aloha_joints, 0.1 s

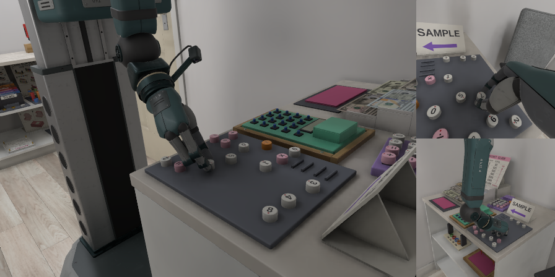R joints 11 64 124 -54 44, 529 -58 803, 36 35 -86, 71 -70 0, 7, tips 16 32 124, 15 63 125, 7 44 73. Torso joints 731. Camera 880 -347 1041, -70 59 -40, 67 74 -7
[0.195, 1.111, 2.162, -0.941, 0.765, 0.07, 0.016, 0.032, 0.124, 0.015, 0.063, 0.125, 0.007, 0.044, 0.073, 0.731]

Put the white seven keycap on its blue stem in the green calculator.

[0.195, 1.108, 2.163, -0.940, 0.765, 0.00, 0.015, 0.040, 0.121, 0.016, 0.055, 0.122, 0.007, 0.044, 0.071, 0.731]
